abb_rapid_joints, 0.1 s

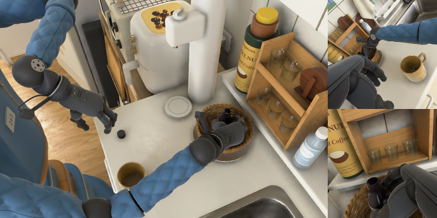R joints 47 23 -26 66 53 -41 43, 724 -207 939, 27 73 -63, 94 -34 0, 44, tips 17 15 124, 26 75 125, 6 76 125, -14 43 56. L joints 99 -5 -88 113 -122 92 -88, 342 -146 1063, 0 0 -100, -90 43 0, 42, tips 16 -17 123, 26 -76 124, 6 -76 124, -13 -40 66. Torso joints 384. Camera 378 -612 1673, 20 58 -79, 92 -38 -5
T_ROB_R: MoveAbsJ [47.1,23.4,-26.1,65.6,53.1,-41.3,42.9], vmax, fine, tool0;
T_ROB_R: g_MoveTo 43.7;
T_ROB_R: Set_thumb [16.9,15.0,123.8];
T_ROB_R: Set_index [26.1,74.8,124.8];
T_ROB_R: Set_middle [5.6,75.6,124.9];
T_ROB_R: Set_ring [-13.6,43.0,56.0];
T_ROB_L: MoveAbsJ [99.3,-5.5,-87.8,112.7,-121.8,91.7,-87.5], vmax, fine, tool0;
T_ROB_L: g_MoveTo 42.1;
T_ROB_L: Set_thumb [16.4,-17.4,123.5];
T_ROB_L: Set_index [26.2,-76.0,124.4];
T_ROB_L: Set_middle [5.6,-75.9,124.4];
T_ROB_L: Set_ring [-13.1,-40.3,66.2];
Set_torso [383.8];

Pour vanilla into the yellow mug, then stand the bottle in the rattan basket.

T_ROB_R: MoveAbsJ [47.1,23.3,-26.2,65.6,53.0,-41.3,42.9], vmax, fine, tool0;
T_ROB_R: g_MoveTo 46.4;
T_ROB_R: Set_thumb [15.9,13.0,123.8];
T_ROB_R: Set_index [26.0,75.9,124.8];
T_ROB_R: Set_middle [5.6,77.6,124.9];
T_ROB_R: Set_ring [-13.5,43.0,55.9];
T_ROB_L: Set_thumb [16.6,-17.0,123.5];
T_ROB_L: Set_index [26.3,-75.9,124.4];
T_ROB_L: Set_middle [5.6,-76.0,124.4];
T_ROB_L: Set_ring [-13.2,-40.3,66.3];
